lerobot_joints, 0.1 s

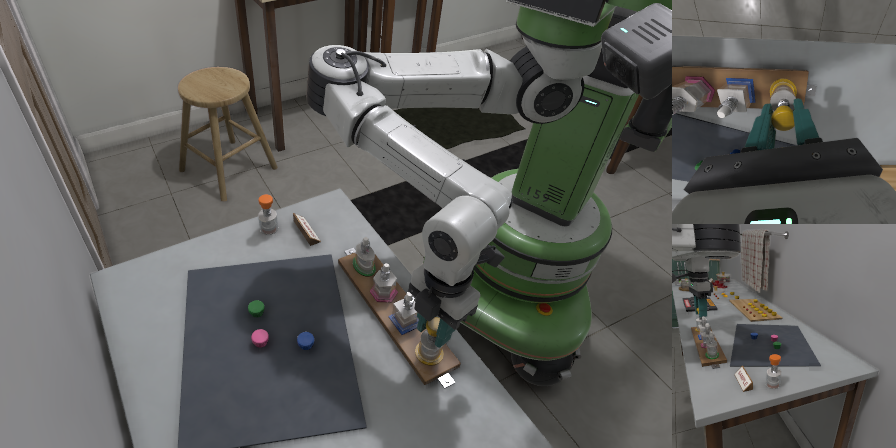R joints 47 95 -98 133 88 -80 95, 736 71 86, 1 0 -100, 17 99 1, 28. Torso joints 272. Base. Camera 1213 256 802, -55 -46 -70, -64 77 1
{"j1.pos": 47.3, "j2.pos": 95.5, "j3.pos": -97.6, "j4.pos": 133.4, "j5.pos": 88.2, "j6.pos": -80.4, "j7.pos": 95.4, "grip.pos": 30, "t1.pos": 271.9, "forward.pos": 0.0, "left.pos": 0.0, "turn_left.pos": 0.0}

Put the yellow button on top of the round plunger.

{"j1.pos": 47.1, "j2.pos": 94.7, "j3.pos": -99.1, "j4.pos": 133.2, "j5.pos": 87.2, "j6.pos": -80.1, "j7.pos": 95.5, "grip.pos": 19, "t1.pos": 270.9, "forward.pos": 0.0, "left.pos": 0.0, "turn_left.pos": 0.0}
